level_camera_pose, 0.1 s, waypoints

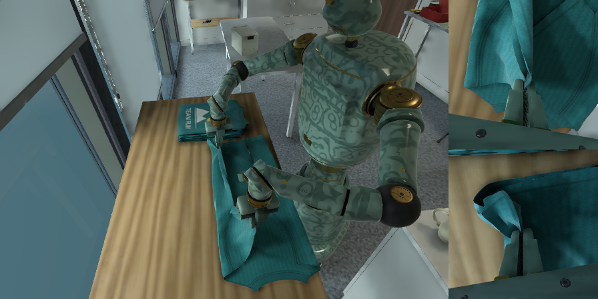R -56 756 862, -4 100 -1, 97 4 25, 3. L 64 697 419, -6 100 -2, 97 6 25, 3. Base. Camera 1617, -3 68 74, 100 4 0
R486689466496600499597504525003 L516674355494600498597506525003 B500500500

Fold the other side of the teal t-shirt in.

R488690466490599497597510523004 L520677355488599497597513522005
